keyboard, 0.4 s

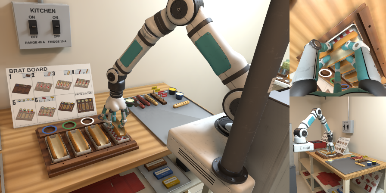R -91 605 912, 0 100 0, -85 0 -53, 50, tips 0 -34 147, 29 -9 145, 19 26 146, -20 26 146, -29 -9 146. Base. Camera 688, 4 44 90, 100 -9 0

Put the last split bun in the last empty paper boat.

> a1 f15 s1 x15
